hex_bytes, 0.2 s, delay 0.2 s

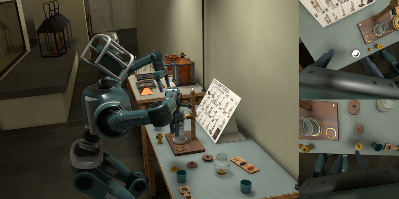R 80 718 1427, 1 100 0, 42 0 -91, 38. L 56 628 1884, 22 97 -12, -48 0 -88, 92. Base. Camera 897, -2 35 94, 100 7 0

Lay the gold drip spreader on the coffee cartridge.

74B8EB9D87FC7EA7FEA848008008008008008002A1800800800
